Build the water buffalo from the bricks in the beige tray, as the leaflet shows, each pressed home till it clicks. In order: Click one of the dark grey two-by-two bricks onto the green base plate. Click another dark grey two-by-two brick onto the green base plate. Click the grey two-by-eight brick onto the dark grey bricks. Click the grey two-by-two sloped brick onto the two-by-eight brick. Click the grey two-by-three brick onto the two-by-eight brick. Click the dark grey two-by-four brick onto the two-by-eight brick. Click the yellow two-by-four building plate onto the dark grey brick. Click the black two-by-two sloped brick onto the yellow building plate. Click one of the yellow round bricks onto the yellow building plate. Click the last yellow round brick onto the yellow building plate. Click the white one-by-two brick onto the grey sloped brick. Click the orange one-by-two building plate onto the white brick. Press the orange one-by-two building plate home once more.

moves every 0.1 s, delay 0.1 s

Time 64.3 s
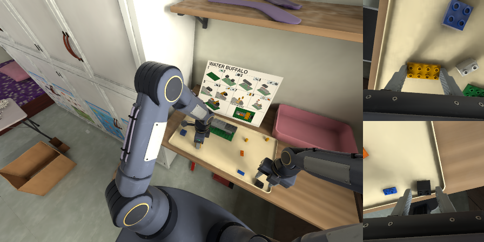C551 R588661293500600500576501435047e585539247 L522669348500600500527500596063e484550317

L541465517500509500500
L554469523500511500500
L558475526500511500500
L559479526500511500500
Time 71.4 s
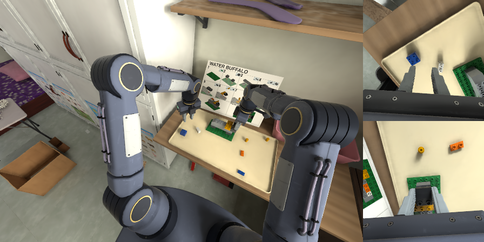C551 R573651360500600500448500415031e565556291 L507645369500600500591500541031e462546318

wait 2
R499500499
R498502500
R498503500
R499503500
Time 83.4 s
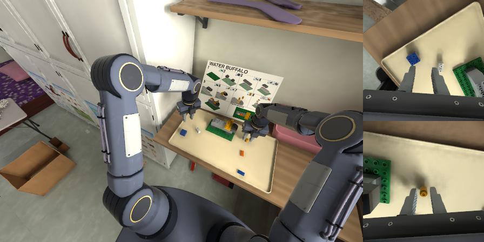C551 R590668350500600500596500471025e588562287 L507645369500600500591500541031e462546319

hold
hold
hold
R499499499501500500497
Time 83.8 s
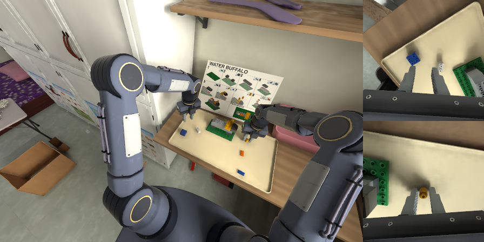C551 R590670350500600500596500472022e588563287 L507645369500600500591500541031e462546319

hold
R500499499500500500497
hold
R499499499500500500497
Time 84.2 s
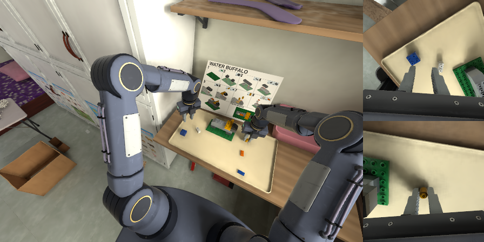C551 R590670350500600500596500472016e588563287 L507645369500600500591500541031e462546319

hold
R500499499500500500497
hold
hold
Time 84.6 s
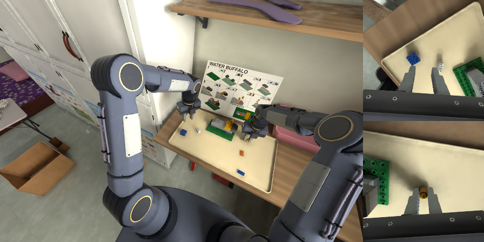C551 R590670350500600500596500472015e588563287 L507645369500600500591500541031e462546319

hold
R499488499500500500492
R499474499500502500492
R496457501501512500493
R491448502500524500500
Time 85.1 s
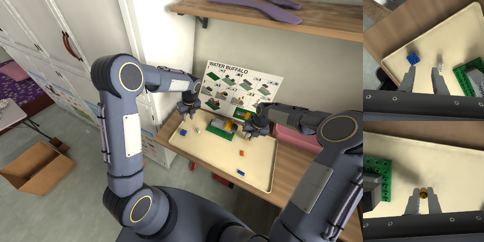C551 R590665350500600500596500471015e588561285 L507645369500600500591500541031e462546318

R474451507500532500500
R458466512499533500500
R447480517500533500500e469497512
R447491517500532500500e470502515
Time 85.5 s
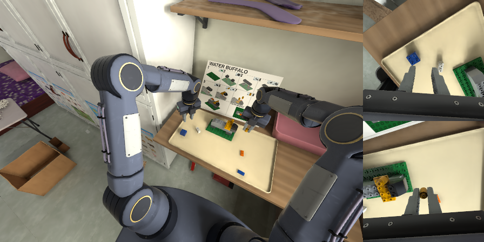C551 R580647353500600500576500436015e579553282 L507645369500600500591500541031e462546319

R458503512500524500500
R474511507500515500500
R490513502
R497510500501502500500
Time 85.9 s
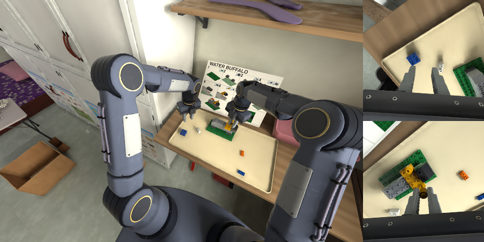C551 R563647359500600500550500413015e569554288 L507645369500600500591500541031e462546318

R500505499
hold
hold
hold
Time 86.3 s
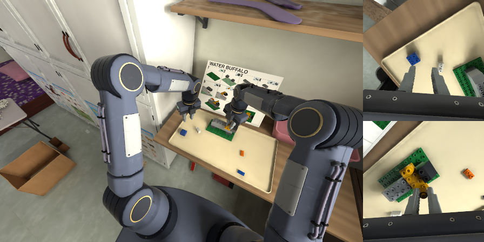C551 R562650359500600500548500412015e568555289 L507645369500600500591500541031e462546319

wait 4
R503501499
R505502500
R504502500
R501501500
R500502499
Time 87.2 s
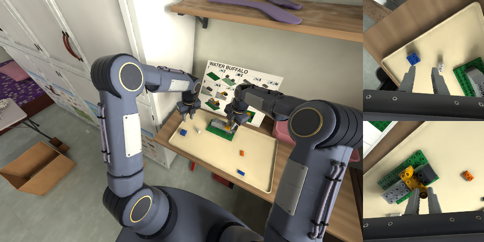C551 R564650359500600500548500412015e569556289 L507645369500600500591500541031e462546319

R500503499
R500504499
R500504499
R500504499
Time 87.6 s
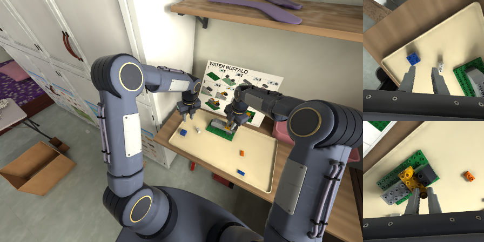C551 R564651359500600500548500412015e569556290 L507645369500600500591500541031e462546319

hold
R500502499
hold
hold
R500501499
R500500499500500500510
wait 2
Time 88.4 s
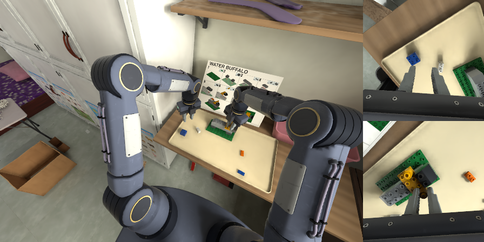C551 R564652359500600500548500412015e569556290 L507645369500600500591500541031e462546319

hold
R500499499
hold
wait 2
R501489497 L507506499
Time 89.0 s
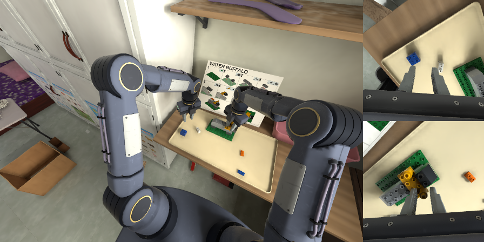C551 R564652359500600500548500412025e569556290 L507645369500600500591500541031e462546319

R503480493500498500500 L515514498
R510478478500489500500 L525522497e518514516
R518483461500479500506 L531527497
R524490450500471500500 L528526497
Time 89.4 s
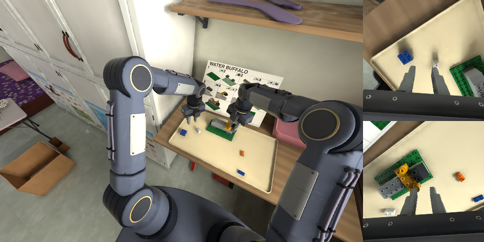C551 R567645353500600500557500418025e570552285 L515652368500600500591500541031e466549322

R526497447500468500500 L521519498
R525500446499467500500 L513513499
R524500448499469500500 L507509499
R519500459499476500500 L502504499
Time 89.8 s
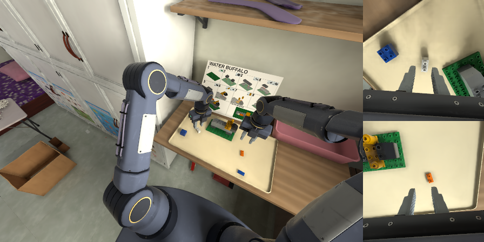C551 R576644332500600501587500451031e580544268 L522660368500600500591500541031e474554326

R515501469500484500500 L500501499
R508502481
R505502489
R502502495499500500500
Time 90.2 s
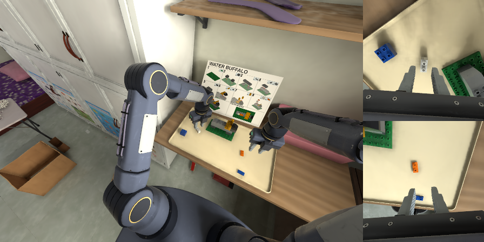C551 R582645321500600501595501469031e584541257 L523661368500600500591500541031e475555327

hold
R499499499
hold
hold
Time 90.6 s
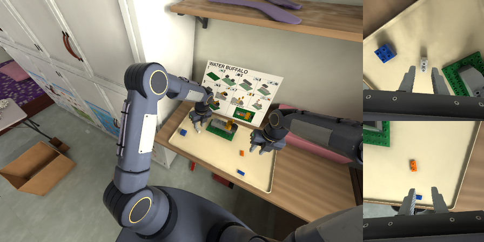C551 R582645320500600500595500469031e584541256 L523661368500600500591500541031e475555327

hold
hold
R499500500
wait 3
L500509499500500500497
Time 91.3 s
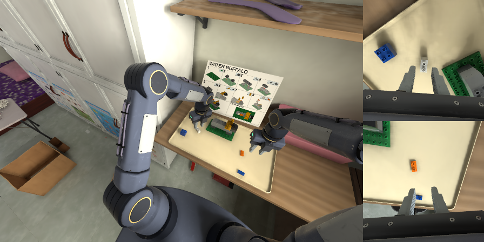C551 R582645320500600500595500469031e584541257 L523661368500600500591500541031e475555327

L500518499
L500520499
L499515499
L499509499
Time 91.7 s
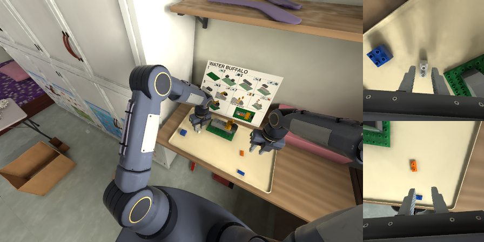C551 R582645320500600500595500469031e584541257 L523667368500600500591500541028e477558329

L499506499500500500497
hold
L500500500500500499497
hold
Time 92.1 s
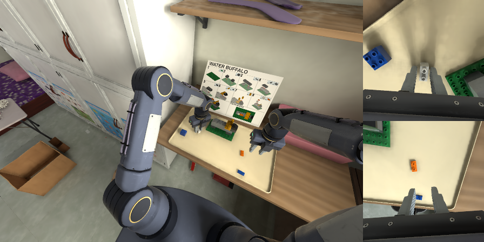C551 R582645320500600500595500469031e584541257 L523670368500600500591500541022e478559330

L499499499500500500497
hold
L500499499500500500497
hold
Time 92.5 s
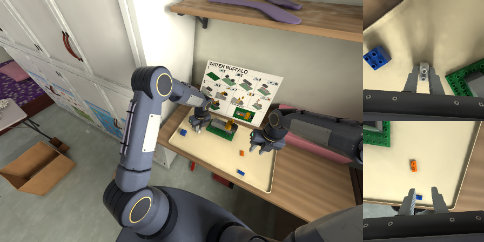C551 R582645320500600500595500469031e584541257 L523670368500600500591500541016e477559330

L500499500500500500497
hold
hold
L499500499
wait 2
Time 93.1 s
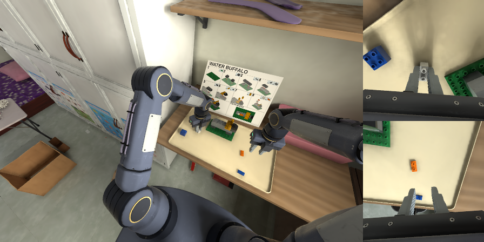C551 R582645320500600500595500469031e584541257 L523670368500600500591500541015e477559330

L500487499500500500492
L503473500501497500492
L516462502501486500492
L531458504500473500500
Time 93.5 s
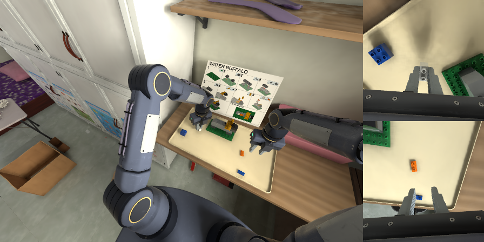C551 R582645320500600500595500469031e584541257 L524663368500600500590500545015e477557328

R500499499 L546465507500466500500
L552476508500466500500
L547487507500473500500
L533495504500484500500
